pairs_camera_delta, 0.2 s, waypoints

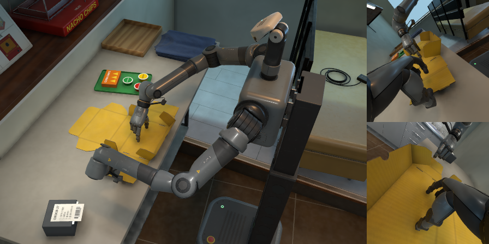R -207 53 1806, -3 72 70, -45 61 -65, 56, tips 17 -4 124, 28 93 125, 6 44 73, -13 40 66. L -269 222 1603, 7 62 78, -29 76 -58, 26, tips 18 -19 107, 27 -78 110, 6 -44 75, -13 -40 67. Base. Camera 2205, 2 -71 -70

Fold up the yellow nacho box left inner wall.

R: position x=+1 y=+12 z=+18 rotation rx=+0.1 ry=+0.2 rz=+0.1 grip=-1 thumb thumb_x=+0 thumb_y=+1 thumb_z=+0 index index_x=+0 index_y=+1 index_z=+0 middle middle_x=+0 middle_y=+0 middle_z=-1 ring ring_x=+0 ring_y=+0 ring_z=+0 | L: position x=-3 y=+2 z=+1 rotation rx=-0.5 ry=-0.1 rz=-0.3 grip=+4 thumb thumb_x=+0 thumb_y=+4 thumb_z=+1 index index_x=+1 index_y=+0 index_z=+1 middle middle_x=+0 middle_y=+0 middle_z=+0 ring ring_x=+0 ring_y=+0 ring_z=+0 | base forward=+0 left=+0 turn_left=+0.0
